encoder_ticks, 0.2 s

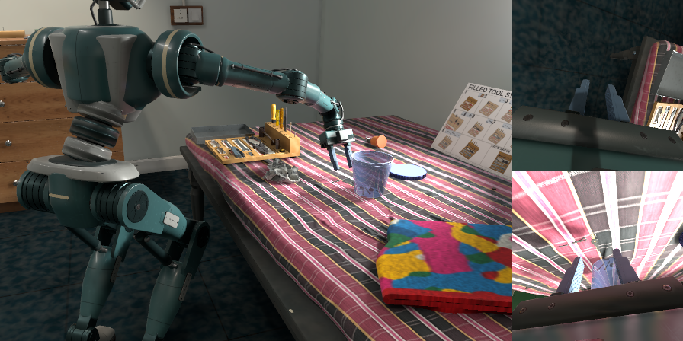R joints 68 55 -91 48 69 -89 -47, 425 -605 53, -37 -37 -85, 71 -70 0, 49. L joints 56 68 -58 118 65 -81 85, 459 314 182, 34 0 -94, 60 -77 22, 28. Torso joints 200. Base. Camera -1064 -846 575, 88 33 -34, 35 -94 0
2822,2677,1018,2599,2828,1041,1510,49,2684,2827,1391,3386,2789,1121,3017,28,200,0,0,2048

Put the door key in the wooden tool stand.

2800,2690,1018,2608,2826,1067,1504,26,2684,2827,1391,3386,2789,1121,3017,28,200,0,0,2048
